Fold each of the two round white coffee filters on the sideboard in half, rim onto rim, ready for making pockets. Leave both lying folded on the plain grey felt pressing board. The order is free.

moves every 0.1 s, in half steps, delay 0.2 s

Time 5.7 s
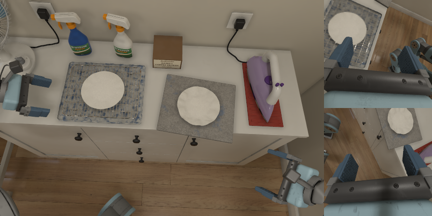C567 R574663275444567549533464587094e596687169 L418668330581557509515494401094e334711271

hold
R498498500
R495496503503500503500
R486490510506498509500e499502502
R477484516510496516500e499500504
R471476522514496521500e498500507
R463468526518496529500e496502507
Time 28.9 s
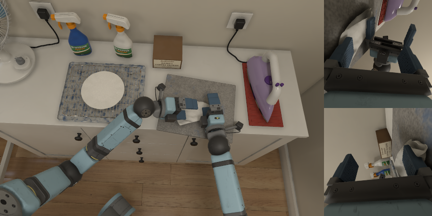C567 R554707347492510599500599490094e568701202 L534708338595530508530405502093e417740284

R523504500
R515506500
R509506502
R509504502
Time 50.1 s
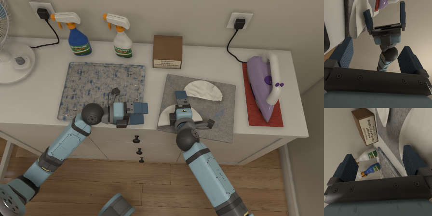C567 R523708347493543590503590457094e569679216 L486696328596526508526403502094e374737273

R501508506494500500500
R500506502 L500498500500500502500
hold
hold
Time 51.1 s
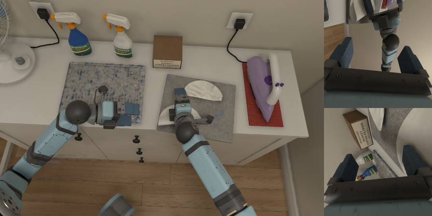C567 R523709350493549587504587451093e567675219 L482691325594534508534406503094e371734278

hold
hold
hold
R499500496516500500500
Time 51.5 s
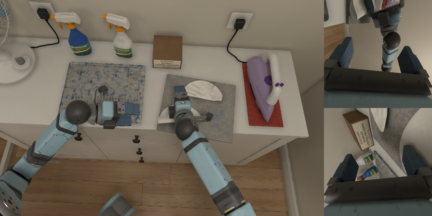C567 R523709351493549587504587451093e566674220 L482691325594534508534406503094e371734278

R499498490532500502500
R502496483536500503500
R502498483538500503500
R502498483538500503500
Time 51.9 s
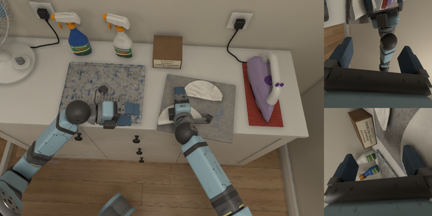C567 R522708349492533594503595468093e566687214 L482691325594534508534406503094e371734278

R502500483534500504500
R503500487530502503500
R506502490523502502500
R525504500515510500500
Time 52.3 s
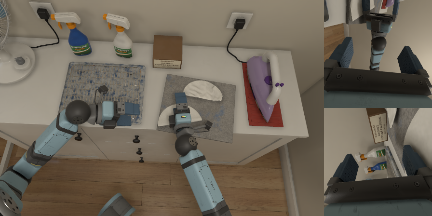C567 R523707346492508599501600492093e556708205 L482691325594534508534406503094e371734278

R546506509506516500500
R547506513502516500500
R540506510500514500500
R526498506498510500500
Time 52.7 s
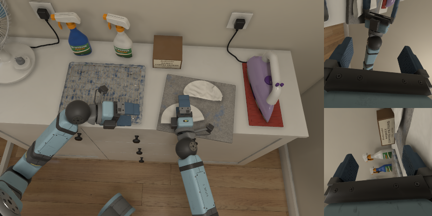C567 R528707347499502600500600498092e548715203 L482691325594534508534406503094e371734278

R515486500496504499500
R512466489485502500500
R514450476477500500500
R524456459473500501500
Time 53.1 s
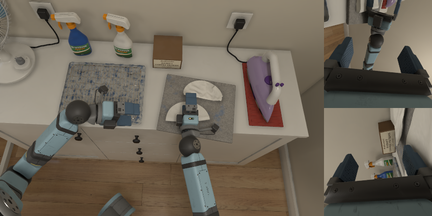C567 R533705348504505600499600495094e554710204 L483691326594534508534406503094e371734278

R532464446471500501500
R535470435473500501500
R538472430473500501500
R541474427473498501500e578426457
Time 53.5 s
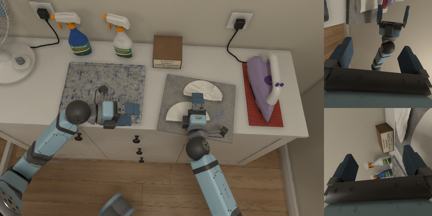C567 R538695338505525597499597475094e576694200 L482691326594534508534406503094e371734278

R540474430476498502500e570428457
R531480443480500501500e549448465
R521486462485500500500
R512492481492500500500
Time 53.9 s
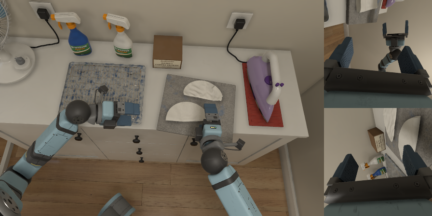C567 R547689321504544590498590456094e590680191 L482691325594534508534406503094e371734278

hold
hold
hold
hold
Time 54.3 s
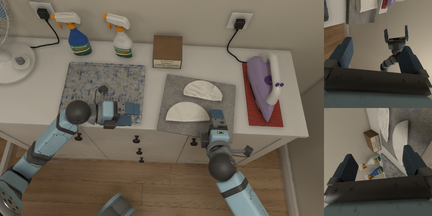C567 R549689319504547588498588453094e592678189 L483691325594534508534406503094e371734278

hold
hold
hold
hold
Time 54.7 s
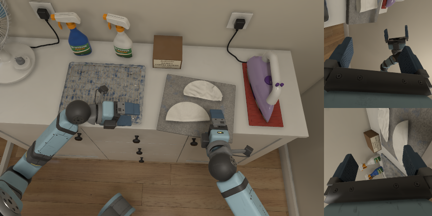C567 R549688319504547588498588453094e592678189 L483691325594534508534406503094e371734278

hold
hold
hold
hold
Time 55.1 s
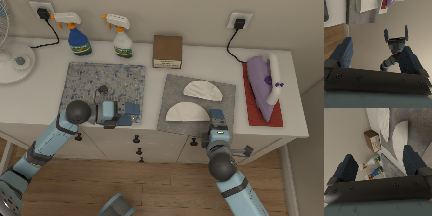C567 R549688319504547588498588453094e592678189 L482691325594534508534406503094e371734278

done
